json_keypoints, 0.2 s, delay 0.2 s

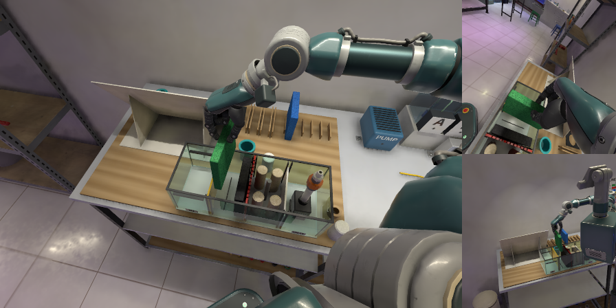R 420 -180 306, -12 11 -99, 68 73 0, 7, tips 16 31 124, 16 61 125, 7 45 63, -10 43 56, -22 41 51. Base. Head -28 54. Camera 117 -39 706, 51 -27 -81, -47 -88 0
{"arm": {"points": [434.9, -193.0, 424.4, 411.1, -189.7, 306.1, 429.4, -170.1, 306.0], "thumb": [16.5, 31.2, 123.5], "index": [15.9, 60.9, 124.7], "middle": [6.7, 45.2, 62.5], "ring": [-9.9, 42.8, 55.9], "little": [-21.7, 41.4, 50.8]}, "base": [0.0, 0.0, 0.000], "head": [-0.490, 0.949]}

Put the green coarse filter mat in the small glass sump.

{"arm": {"points": [434.7, -189.1, 405.3, 413.2, -183.7, 287.0, 426.2, -168.5, 287.0], "thumb": [17.4, 40.1, 120.9], "index": [17.3, 52.5, 121.8], "ring": [-10.0, 43.1, 55.7], "little": [-21.0, 40.5, 51.5]}, "base": [0.1, 0.1, 0.000]}
